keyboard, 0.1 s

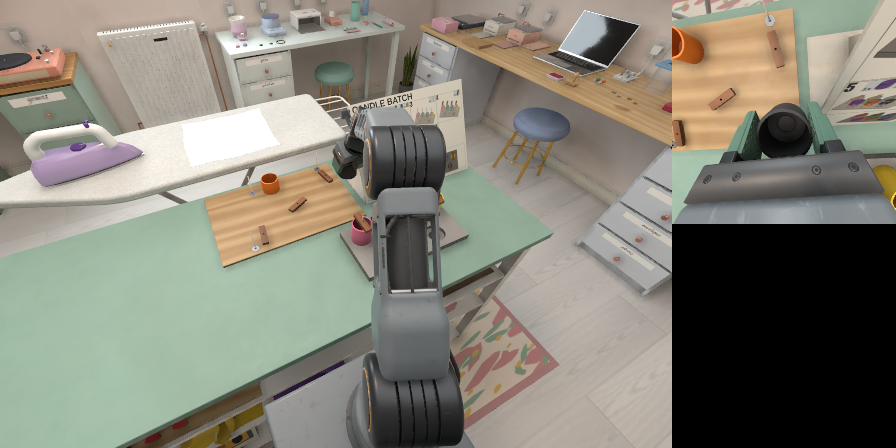R 30 541 724, -23 88 41, 87 0 49, 55. Base. Head -26 48. Camera 687, 0 74 67, 100 0 0

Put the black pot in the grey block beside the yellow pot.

> d19 r2 s13 x9
